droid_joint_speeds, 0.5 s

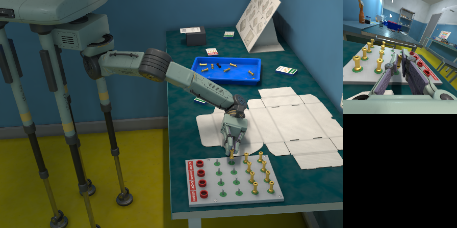R joints 26 109 -134 86 -131 109 118, 845 -197 64, 25 -97 -6, -93 -25 27, 9. Torso joints 535. Base. Camera 1121 -1182 839, -38 76 -53, 91 41 -7

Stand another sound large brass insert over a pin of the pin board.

[-0.01, -0.05, -0.02, -0.03, -0.02, 0.00, 0.02, 0.93, 0.000, 0.000, 0.000, 0.000]
